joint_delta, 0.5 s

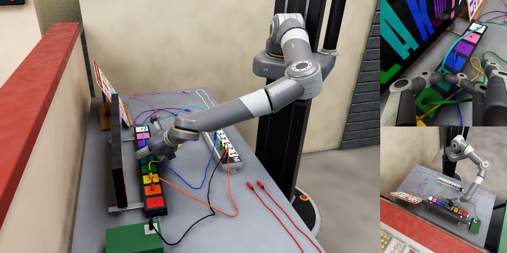R joints -32 99 -70 85 35 49 157, 607 -318 866, -12 -74 -66, -97 23 -8, 4, tips 0 -15 160, 30 94 176, 0 12 160, -30 94 176. Torso joints 879. Base. Camera 1370 367 1535, -74 -47 -48, -53 85 -1

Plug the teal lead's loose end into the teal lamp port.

R500506503498505493503496t500521484i500500500m500471479 B500500500
